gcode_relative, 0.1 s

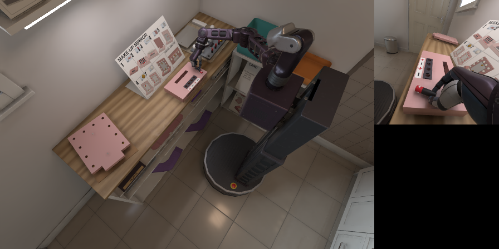R 506 -205 859, -38 18 -91, 42 91 0, 3, tips 13 27 104, 14 49 105, 6 36 61, -8 33 55, -18 33 49. Base. Camera 59 532 1817, 27 -34 -90, -83 -55 -4

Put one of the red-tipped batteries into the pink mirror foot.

G91 G1 X-0.4 Y3.9 Z9.9 A-1.5 B-2.5 C0.0 S0.0
M100 (thumb) -1.0 -4.3 1.7
M100 (index) -0.8 4.0 2.0
M100 (middle) 0.0 0.1 -1.2
